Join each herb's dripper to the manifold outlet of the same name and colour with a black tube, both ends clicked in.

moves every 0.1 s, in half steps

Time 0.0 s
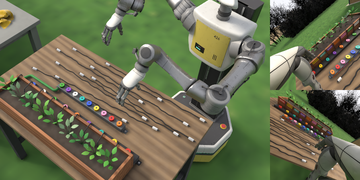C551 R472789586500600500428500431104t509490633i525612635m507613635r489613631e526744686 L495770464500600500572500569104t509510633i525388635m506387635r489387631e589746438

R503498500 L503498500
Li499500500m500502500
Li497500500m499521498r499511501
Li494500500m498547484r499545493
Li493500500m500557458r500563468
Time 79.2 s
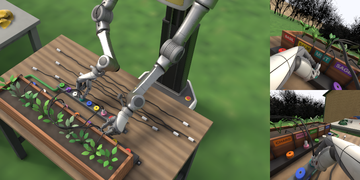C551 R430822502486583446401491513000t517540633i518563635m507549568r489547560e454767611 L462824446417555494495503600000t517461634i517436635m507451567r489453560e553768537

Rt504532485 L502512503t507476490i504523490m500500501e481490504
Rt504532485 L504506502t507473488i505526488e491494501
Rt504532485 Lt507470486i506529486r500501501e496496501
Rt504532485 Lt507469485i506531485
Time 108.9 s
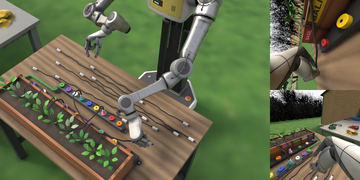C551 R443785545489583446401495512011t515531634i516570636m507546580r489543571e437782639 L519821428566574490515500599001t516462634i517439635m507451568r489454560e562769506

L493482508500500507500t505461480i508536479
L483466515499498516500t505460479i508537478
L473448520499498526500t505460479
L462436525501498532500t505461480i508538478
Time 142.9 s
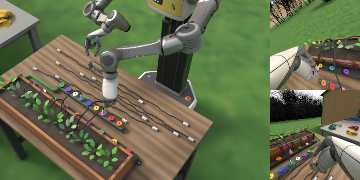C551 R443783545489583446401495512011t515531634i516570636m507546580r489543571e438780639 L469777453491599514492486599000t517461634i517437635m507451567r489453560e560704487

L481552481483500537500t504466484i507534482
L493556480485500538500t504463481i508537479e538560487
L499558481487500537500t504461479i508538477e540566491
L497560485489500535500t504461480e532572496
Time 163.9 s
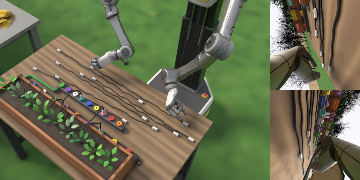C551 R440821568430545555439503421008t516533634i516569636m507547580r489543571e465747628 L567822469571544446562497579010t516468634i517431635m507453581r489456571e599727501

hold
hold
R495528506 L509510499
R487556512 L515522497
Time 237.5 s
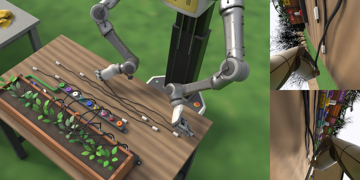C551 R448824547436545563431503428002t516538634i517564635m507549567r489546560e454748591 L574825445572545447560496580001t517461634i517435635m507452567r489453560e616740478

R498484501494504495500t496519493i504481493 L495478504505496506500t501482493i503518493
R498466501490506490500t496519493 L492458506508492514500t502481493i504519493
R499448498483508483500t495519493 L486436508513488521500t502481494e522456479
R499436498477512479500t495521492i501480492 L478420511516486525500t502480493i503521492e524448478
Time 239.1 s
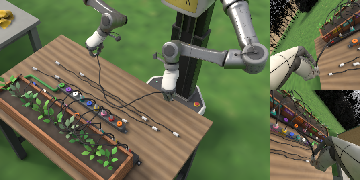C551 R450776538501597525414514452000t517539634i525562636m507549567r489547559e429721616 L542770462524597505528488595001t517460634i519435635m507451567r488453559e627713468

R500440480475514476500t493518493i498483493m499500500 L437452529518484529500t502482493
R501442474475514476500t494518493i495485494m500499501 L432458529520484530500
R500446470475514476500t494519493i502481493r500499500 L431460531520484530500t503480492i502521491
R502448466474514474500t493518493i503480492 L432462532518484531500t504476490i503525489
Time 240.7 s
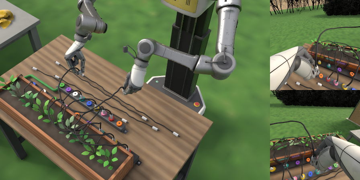C551 R435764490529589464407517468000t517540633i518563635m507548567r489546560e434728607 L491768466456589511491484598000t517459633i517436635m507451567r488453560e599731474

R470584445485508513500t496539479e534548465 L485582493481478509500t505463481e477552529
R475592452485508516500t496538480e541556468 L486584495483478507500t505463481e476554532
R480598455486508515500t495538480e548560467 L488584497483480507500t505463480e473554537
R483598460486508515500t495538480e551560468 L488584497483480507500t505463480e472552540
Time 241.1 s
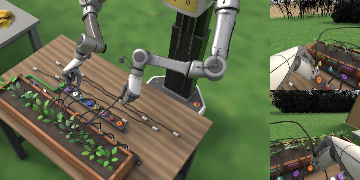C551 R429783479519587454404506472000t517540633i518563635m507548567r489546560e442738601 L487785464451587494477494597000t517459633i517436635m507451567r488453560e595742481

R486596468487508512500t495538480e552556470 L489582495483480507500t505463480e471548541
R491588477487508512500t495538480e551554475 L491578494486482508500t505463481e471546541
R494580485487508512500t495538480e549550479 L492574493488482507500t505463481i508539478e472540540
R497566492491506511500t494538480 L496562495489486505500t505463481e473532534
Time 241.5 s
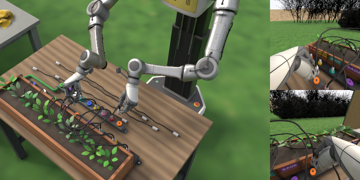C551 R426801474510584447403497477000t517540633i518563635m507548567r489546560e451749596 L484802461449583479465502594000t517459634i517436635m507451567r488453560e589751489

R499548496493504508500t494538480 L498544497491490504500t505463480
R502526499t505539480i507462478 L502524499494494502500t505463480
R503510500497502502500t505536482i506464480 L503508500t505470485i507533483
Rt504533485i506467483 Lt503477491i505526489m500500499r500500499
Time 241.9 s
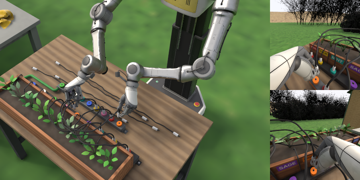C551 R425806473507583444403494478000t517540633i517563635m507548567r489546560e456753595 L484806461449582474462505592000t517459634i517436635m507451567r488453560e587754493

Rt503525490i505475489m500501499r500501499 L501498502t502484494i503519492
Rt502519494i503481493 Lt502484494i503519493
Rt502519494 Lt503483494m499500500
Rt502520493m500500501r500500501
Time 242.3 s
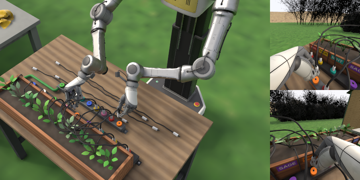C551 R425806473507583444403493478001t517539634i517563636m507549566r489547559e456753595 L484806461449582474462505592001t517460634i517436635m507451567r488453559e587754493

Rt502520493
Rt502520493
Rt502520493
R502504503t502520493 L502504499502500499500
R502524503t502520493 L502524496507500492500
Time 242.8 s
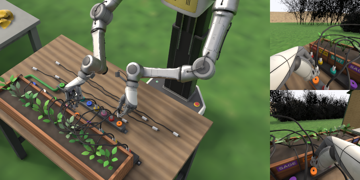C551 R425806473507583444403493478001t517539634i517564636m507549567r489547560e456753595 L484807461449582475462505592001t517460634i517436635m507451567r488453559e587754493

R504544502498498501500t502520493 L502542496509500489500
R504546502t502522492i504478491r500499500 L502544499507500492500
R502536503t503526489i505474488 L503536500t503478491i504523490m500500501r501500501e486504508
R502524503t504530487i506470486 L503524500t503480493i504521492
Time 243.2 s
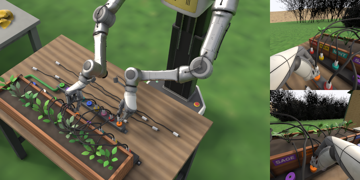C551 R425815473507583444403493477001t517539634i517563636m507549567r489547560e460756593 L484816460453586479462502592001t517460634i517436635m507451567r489453559e584756495

R504518502t504534484i507467483 L503516500500500500500t503482494i504519493
R502512503t505537481i508463480 L501512502t502482494i503519493
R501512502t505540478i508460477 L501510502t502482494
R501512502t505540478 L502512503
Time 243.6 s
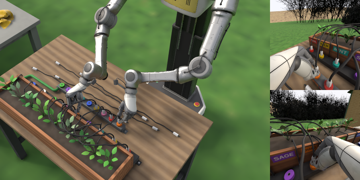C551 R425819473507583444403493478000t517540634i517563636m507549567r489546560e462758592 L484819460453586479462502592001t517460634i517436635m507451567r489453560e583756496

R501512502t505540479 L504514502
R501510502t505539479 Lt503480492i504521491
Rt505539479 Lt504476490i505525489
Rt505539479i508459477 Lt504473488i506529487
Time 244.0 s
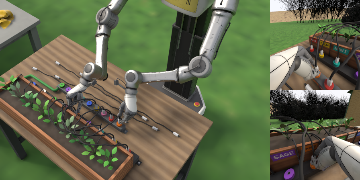C551 R426820473507582444403493477000t517541634i518564636m507549567r489546560e463758591 L484820460453586479462502592000t517460634i517436635m507451567r489453560e583757497

Rt505539479 Lt504469485i506532484
Rt505539479 L502508499t505465482i508537480
Rt505539479 Lt505463480i508539478
Rt505539479 Lt505463481i508539478
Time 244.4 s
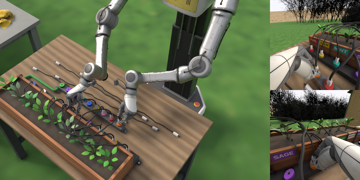C551 R426820473507582444403493477000t517541634i517564636m507549567r489546560e463758591 L484820460453586479462502592000t517459634i517436635m507451567r489453560e583757497

Rt505539479 Lt505464481
Rt505539479 Lt505464481
R500508503t505537480i508461478 L503508500499500498500t505465482i508537480
R501512504501502504500t505536481i508462479 L503512500498500497500t505467483i508536481
R501518504499502506500t504535482i507463480 L503516500495498496500t504468484i507535482
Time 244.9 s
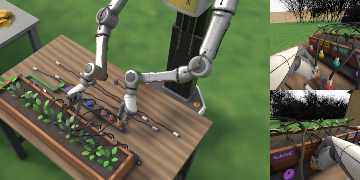C551 R426820474506582444403492478000t517541634i517564636m507549567r489546560e463758591 L484820460454586478462503592000t517459634i517436635m507451567r489453560e583757497

R501518502499500506500t504535483i507463481 L504520502t504468484
R500520503t504534483i507464481 L504518502498500497500t504469485i507534483
Rt504534484 L504518499t504469485
Rt504533484i507464482 Lt504469485
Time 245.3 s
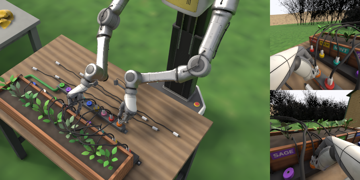C551 R426821474504582443403489478000t517541634i517564636m507549567r489546560e465759591 L485821461454586475462506592000t517459634i517436635m507451567r489453560e582758498

Rt504533484 Lt504470486
Rt504533484 Lt504470486i507533483
Rt504533484i507464482 Lt504469485i507533484
Rt504533484 Lt504469485
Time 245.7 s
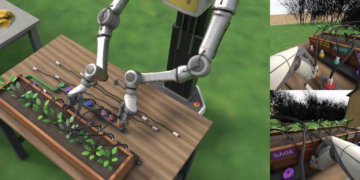C551 R426821473504582443403489478000t517541634i517564636m507549567r489546560e465759591 L484821461454586475462506592000t517459633i517435635m507451567r489453560e582758498

Rt504533484 Lt504469485
Rt504533484 Lt504469485
R500512503t503529486i506467484m500499501r500500501 L502512499t501484494i503518494
R501502502500500500500t501515494i503481492m500500502r500498505e494496502 L503502500500500500500t500501500i500501500
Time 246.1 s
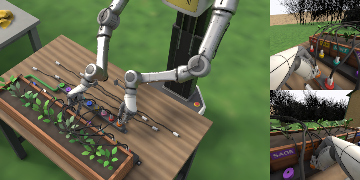C551 R426821474504582443403489478000t517541634i517564636m507549568r489546560e465759591 L484821461455586476462506592000t517459633i517435635m507451567r489453560e582758498

R501498502t499498499i500498498m500497508r500497507 L503498500i500499500
Rt499492501i499504500m499498511r500499506
R501490502502500499500t499492501i499505500r500499508 L501490502501500502500t500500499
R500476500505500494500t499493501r500500507 L502478499504500505500i500499500
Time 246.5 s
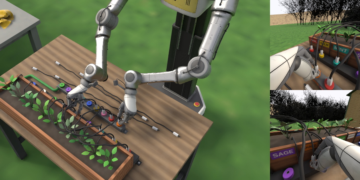C551 R425821473504582443403489478007t516534634i517568636m507546578r489544569e463759592 L484821460454586476462506592003t517461634i517433636m507451568r489453560e583758498

R499468496509500489500t500498500m500501502r500500506 L500470497506500505500t500503500i500497500
R501470494509500486500i499500500 L499470496506500505500i499497499e502486486
R502478496507500490500i500499500 L499478496505500504500e499486488
R499488498504500495500 Lt500503500i499500500m500499504r500502505
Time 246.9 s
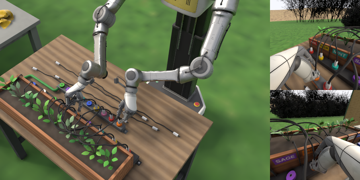C551 R426815473511585448403499478009t516532634i516569635m507547580r489544574e459754591 L484815459451585479462500592007t516464634i516430635m507451568r489453560e585755495

R500496500r500500499 Lt499503500i500501500m500501505r500503507
Li500502500m500502509r500503507
Ri500502500r500500498 Lt500502501m500501505r500501506
hold
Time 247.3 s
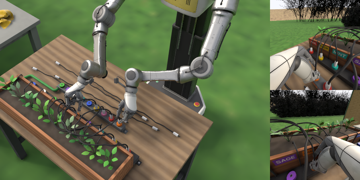C551 R426815472511585448402499478009t516532634i517567635m507547580r489544573e459754590 L484815459451585480462500592009t516467634i516431635m507453576r489456568e585755495

Rr501499499 Lm500500502r500500503
Ri499503501r501499499 L502500499
Lm500500502
Ri499503501r500500499 Lm500500502
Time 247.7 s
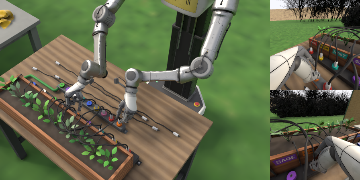C551 R426815472511585448402499478010t516532634i516569636m507547580r490543571e459754590 L484815459451585480462500592010t516468634i516431635m507453578r489456571e585755495

Lm500500502
Ri500502500r499501500 Lm500500502
Rt500502500i500497500 L504498502t500498500
R501498504t501505500i501493500 L507498502t501494500i501504500
R500498507 L508500504
R500500507t501504500i501492499 Lt501495500i500504500
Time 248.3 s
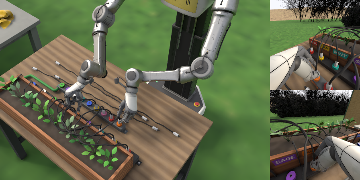C551 R425815473511585448403499478003t516536634i517563636m507547580r489544571e459754591 L484815459451585480462500592003t516463635i517434635m507453580r489456571e586755494

Rt501504500i501493499 Lt501495500i500504500
Rt501504500i501494500 Lt501496500i500504500
Rt501504500i501495500 Lt501495500i501504500
Rt501505500i501494499 L503500500t501495500i501504500
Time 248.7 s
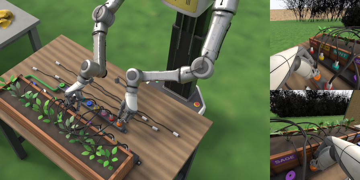C551 R425815473512585448403499478000t517539635i518558636m507547580r489544571e459754591 L485815460451585480462500592000t517459635i517438636m507453580r489456571e586756495

R501502502t501506500i501493498 L503502500t501494500i501505500
R502508503t500504499i500495499 L503510500t501493500i500506500
R501516504t502519493i503479492m500500498r500500498 L503518500t501495499i500504500
R501524504t504531486i506467484m500500496r500500497 L504526502t502487496i502512496m500500499r500500499
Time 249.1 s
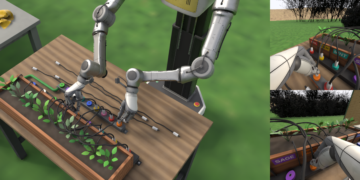C551 R425815473511585448403499477000t517540635i519557636m507547580r489544571e459754591 L485815460451584479462500592000t517457636i517438637m507453580r489456571e586756495

R501530504t503526490i504473488r500500497 L506532501t502487496i502513496m500500498r500500498
R496536505t502519493i501479491m500500497r500500497 L504538499
R496542505t501513496i501486495m500500497r500500497 L503544500t502488497m500500498r500500498
R496542505t501509497i501490496m500500499 L503544500t501488497
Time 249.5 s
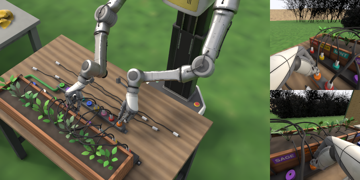C551 R426816474511584447403499477000t517540635i519556636m507547575r489544567e461754590 L485816460450584478462501592000t518454635i517437637m507453578r489456569e585757496

R496542505t501510497r500501500 L504544499t501489497
R495542506t501511497m500500501r500500501
Rm500500501
R498536504m500500501r500500501 L502538499
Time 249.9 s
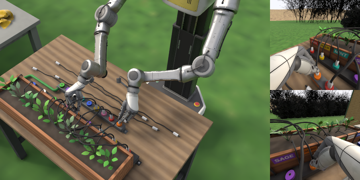C551 R425816474511584446403499477000t516538635i519555635m507547575r489544567e461755590 L486816460449583478462501593000t518453635i517436638m507453577r489456568e586757496

R500532503 L500534497
L499534496
R500532503t502512497
Rt502512497
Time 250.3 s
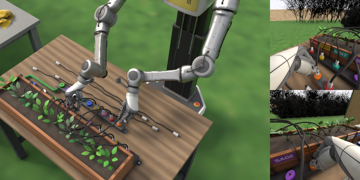C551 R425816474511584447403499477000t516538635i519555635m507547576r489544568e461755590 L485816460450584478462501592000t518454635i517436638m507453577r489456568e586757496

Rt502512497
R498530504t502512497 L500532497
R498520501t502512497m500500501 L499522498t501490497e493498500
R500514500t502512497 L498516497t501490497
R500520500t501512497 L498522497
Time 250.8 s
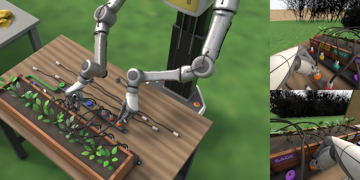C551 R425816473512584447403499477000t516538635i519555635m507547577r489544568e460755590 L485816460450584479462501592000t518454636i517436638m507453577r489456568e585756495

R500530503t501512497 L502532499t501489497
R500540507t501512497 L506542501
R499548508t501512497 L507550500
R496550505t501512497 L506552498
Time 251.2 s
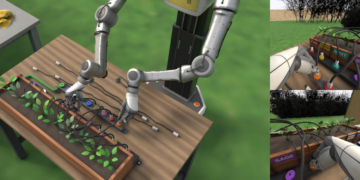C551 R425816474511584446403499477000t516538635i519555635m507547577r489544568e461755590 L485816460449583478462501592000t518453636i517436638m507453577r489456568e585757496

R494550505e508506494 L506552495
R496550508t502512497 L506552495
R497550510t502512497 L506552498
R500550507t502512497 L503552500
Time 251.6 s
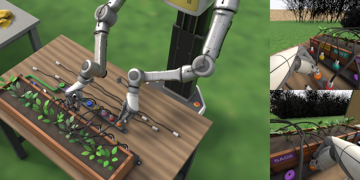C551 R425816474511583446403498477000t516538635i519555635m507547577r489544568e460754590 L486816461449583478462501593000t518453636i517435638m507453577r489456568e586757496

R504550505 L500552500
R503550500 L496552495
R499548498t502512497 L496550491
R498544501t502512497 L499546491
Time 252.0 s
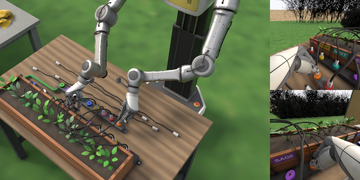C551 R425816474511583446403498477000t516538635i519555635m507547577r489544568e461754589 L485816461449583478462502593000t518452635i517435638m507453577r489456568e585757496

R500538503t502512497 L501540494
Rt502512497
Rt502512497 L502540496
R498538504t502513497
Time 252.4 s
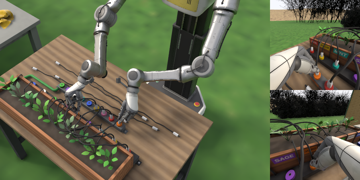C551 R425816474511584446403499477000t516538635i519555635m507547577r489544568e460754590 L485816460450584478462501593000t518453635i517435638m507453577r489456568e586757496

Rt502512497
R500536503t502513497 L502538496
R497528502t502513497 L500530497e494500502
R497520502 L499522498
